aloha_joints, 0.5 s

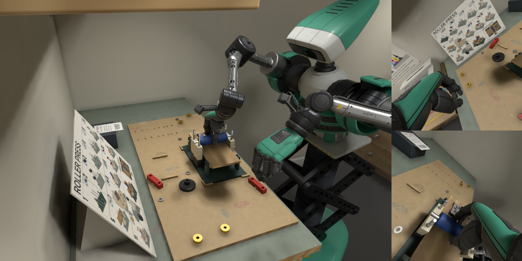R joints 130 -1 -119 73 109 -107 152, 528 -25 913, -2 0 -100, 0 -100 0, 30, tips 15 23 124, 23 68 125, 6 68 125, -10 42 56, -22 41 51. L joints 147 78 -118 117 81 -70 41, 526 307 983, 0 0 -100, -100 0 0, 4, tips 15 -37 125, 24 -57 125, 6 -57 125, -10 -40 66, -21 -39 60. Torso joints 161. Base. Camera 898 767 1415, -31 -82 -47, -94 35 1
[2.561, 1.355, -2.055, 2.047, 1.411, -1.224, 0.715, 0.04, 0.015, -0.037, 0.125, 0.024, -0.057, 0.125, 0.006, -0.057, 0.125, -0.010, -0.040, 0.066, -0.021, -0.039, 0.060, 2.267, -0.017, -2.071, 1.271, 1.902, -1.864, 2.644, 0.31, 0.015, 0.023, 0.124, 0.023, 0.068, 0.125, 0.006, 0.068, 0.125, -0.010, 0.042, 0.056, -0.022, 0.041, 0.051, 0.161, 0.000, 0.000, 0.000]

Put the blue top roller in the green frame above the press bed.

[2.561, 1.355, -2.055, 2.047, 1.411, -1.224, 0.715, 0.74, 0.016, 0.012, 0.123, 0.016, -0.105, 0.124, 0.006, -0.044, 0.075, -0.010, -0.040, 0.066, -0.021, -0.039, 0.060, 2.267, -0.017, -2.070, 1.271, 1.902, -1.864, 2.644, 0.16, 0.017, 0.048, 0.117, 0.022, 0.057, 0.122, 0.005, 0.057, 0.120, -0.010, 0.042, 0.056, -0.021, 0.041, 0.051, 0.161, 0.000, 0.000, 0.000]
